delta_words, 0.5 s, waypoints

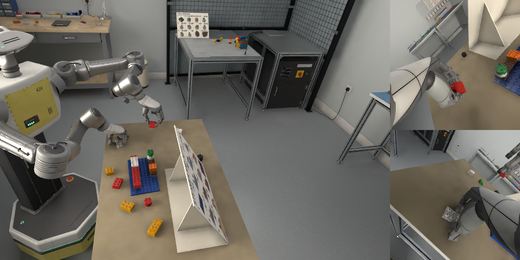R -350 881 1032, 0 100 0, 92 0 40, 17, tips 16 27 122, 18 74 123, 7 47 80, -11 43 71. L -164 742 1046, 0 100 0, -100 0 9, 25, tips 15 -29 133, 26 -70 135, 7 -70 135, -11 -47 60. Base. Camera 884, 4 59 80, 100 -7 0

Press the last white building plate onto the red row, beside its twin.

R right 0 tipaway 1 close 17t500506499i500494499m500500497r500500497 L left 1 up 1 near 1 tipaway 0 close 15t494459481i497522491m499518492r500501500
